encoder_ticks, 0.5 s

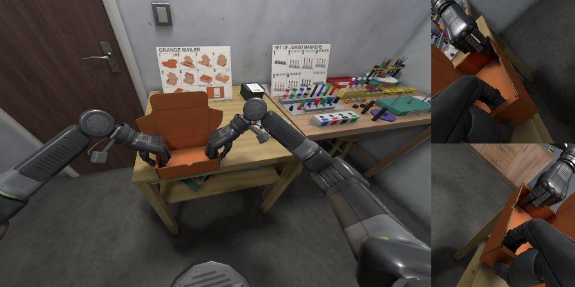R joints 67 37 -46 96 94 -85 -44, 489 -114 840, 0 5 -100, -5 100 5, 5, tips 16 41 123, 24 61 125, 6 61 124, -10 41 62, -21 39 56. L joints 74 39 -58 95 96 -76 -40, 501 99 838, 0 -4 -100, -3 100 -4, 5, tips 15 -35 124, 23 -55 125, 7 -55 123, -10 -44 56, -22 -42 51. Torso joints 184. Base. Head -12 36. Camera 160 -18 1267, 68 -17 -71, -21 -98 3
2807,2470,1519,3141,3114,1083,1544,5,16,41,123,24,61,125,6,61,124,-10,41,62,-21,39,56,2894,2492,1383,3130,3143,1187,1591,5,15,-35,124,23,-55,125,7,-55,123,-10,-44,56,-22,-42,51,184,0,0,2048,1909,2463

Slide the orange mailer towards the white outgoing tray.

2804,2471,1519,3148,3105,1092,1563,0,17,53,118,23,52,122,6,55,122,-10,41,58,-21,40,53,2897,2484,1388,3098,3159,1172,1552,0,15,-50,119,22,-47,122,6,-50,121,-10,-43,56,-22,-42,51,184,0,0,2048,1910,2463
